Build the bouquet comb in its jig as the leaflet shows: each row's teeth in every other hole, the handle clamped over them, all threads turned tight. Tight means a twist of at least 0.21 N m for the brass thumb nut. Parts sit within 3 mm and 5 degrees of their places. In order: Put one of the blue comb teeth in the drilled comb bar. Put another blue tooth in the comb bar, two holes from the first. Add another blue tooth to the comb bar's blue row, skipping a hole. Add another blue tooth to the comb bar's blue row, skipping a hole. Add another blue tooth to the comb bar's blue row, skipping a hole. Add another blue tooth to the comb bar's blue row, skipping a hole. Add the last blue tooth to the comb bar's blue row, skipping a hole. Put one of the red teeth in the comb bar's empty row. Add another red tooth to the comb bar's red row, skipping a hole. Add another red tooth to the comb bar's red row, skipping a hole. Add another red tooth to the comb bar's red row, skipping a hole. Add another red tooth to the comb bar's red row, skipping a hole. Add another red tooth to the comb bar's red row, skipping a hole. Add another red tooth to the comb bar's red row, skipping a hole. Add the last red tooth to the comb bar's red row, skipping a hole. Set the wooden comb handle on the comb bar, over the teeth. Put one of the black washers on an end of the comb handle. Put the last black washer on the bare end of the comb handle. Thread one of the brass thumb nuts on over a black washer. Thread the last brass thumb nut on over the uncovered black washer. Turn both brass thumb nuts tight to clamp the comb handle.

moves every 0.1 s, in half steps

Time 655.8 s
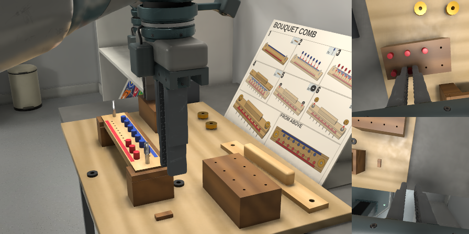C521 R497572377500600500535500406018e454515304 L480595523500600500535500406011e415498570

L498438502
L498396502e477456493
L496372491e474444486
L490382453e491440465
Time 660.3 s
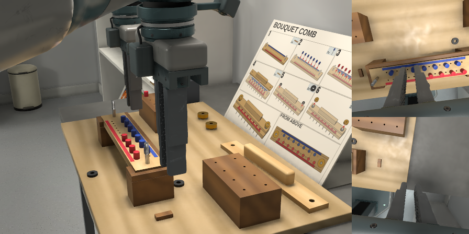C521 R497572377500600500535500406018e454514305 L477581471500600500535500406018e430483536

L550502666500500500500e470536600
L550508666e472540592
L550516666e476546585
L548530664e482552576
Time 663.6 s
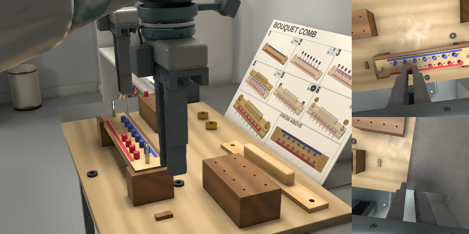C521 R497572377500600500535500406018e454515304 L471573466500600501535501406011e425476534

L468508432
hold
hold
L496498499
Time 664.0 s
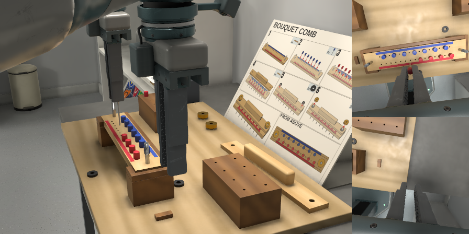C521 R497572377500600500535500406018e454515305 L468574459500600500535500406011e427475528

hold
hold
L500514500
L502534500
L500552502
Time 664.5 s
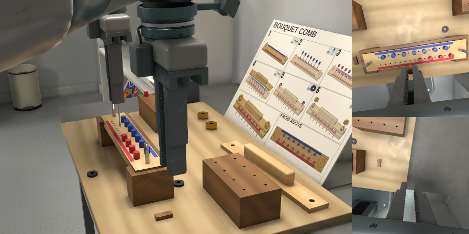C521 R497572377500600500535500406018e454515304 L468576459500600500535500406011e428477528

L500562502
L498578502e529534488
L498588502e532538484
L496570499
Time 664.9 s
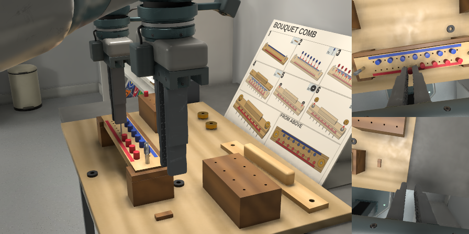C521 R497572377500600500535500406018e454515304 L468588459500600500535500406011e432482526

L496540501
hold
hold
hold
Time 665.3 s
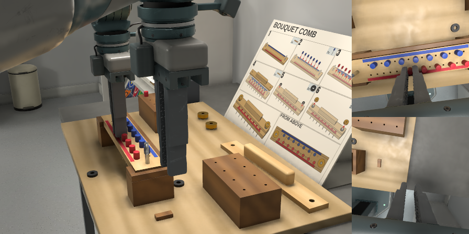C521 R497572377500600500535500406018e454515304 L468593459500600500535500406011e434484526

L498498502
L498498502500500500510
L498498502500500500507
hold
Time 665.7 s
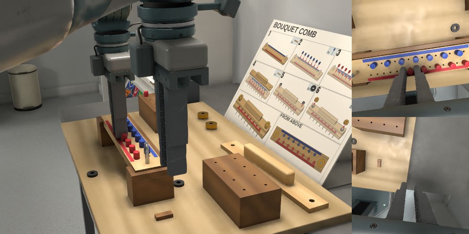C521 R497572377500600500535500406018e454515304 L468593459500600500535500406018e434484526

hold
L498484502
L498460502
L502442529
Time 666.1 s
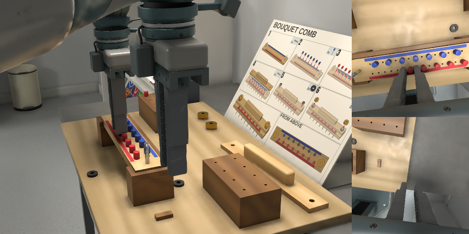C521 R497572377500600500535500406018e454515304 L468590460500600500535500406018e433483526

L507442571e466482562
L510454615e455492593
L513470640e452502606
L514482652e450514610
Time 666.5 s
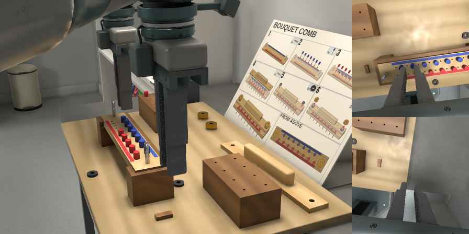C521 R497572377500600500535500406018e454514305 L471583477500600499535499406018e426480539

L514488652e450520608
L514494654e449526602
L514498654e449528595
L516504655e450532589
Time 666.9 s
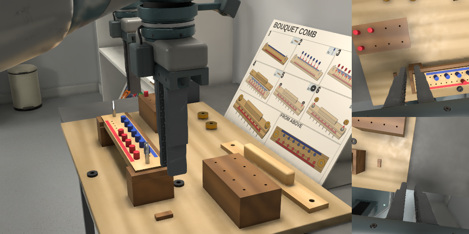C521 R497572377500600500535500406018e454515304 L473582502500600499535499406018e417484556

L516508655e451536584
L515522650e457542575
L514538644e465550568
L510554615e478550553
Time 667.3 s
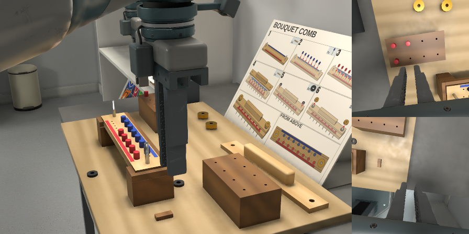C521 R497572377500600500535500406018e454515304 L476586525500600499535499406018e410490570

L505564573e497546532
L501558535
L499536512
hold
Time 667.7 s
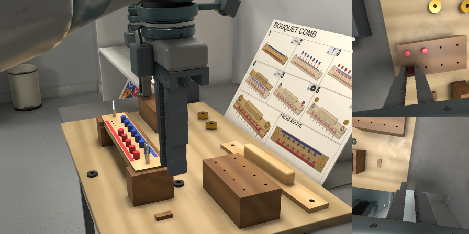C521 R497572377500600500535500406018e454515304 L477595532500600500535500406018e409496574

hold
hold
L496498501500500500482
hold
hold
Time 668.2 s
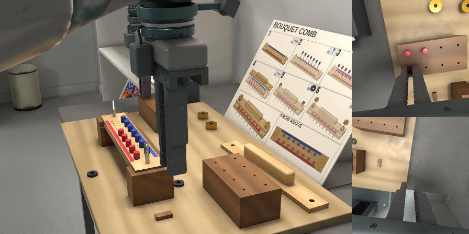C521 R497572377500600500535500406018e454515304 L477595532500600500535500406011e409496574

hold
L498494502
L498472502
L498442502
L498402502e479458491
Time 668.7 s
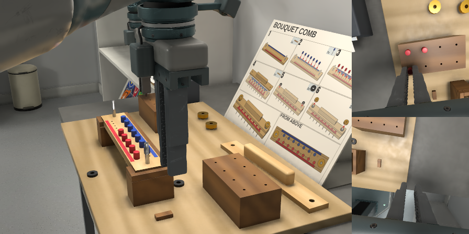C521 R497572377500600500535500406018e454515304 L477591532500600500535500406011e408495574

L497378495e477446485
L490382459e486440470
L483408419e503446456
L476442382e523452440
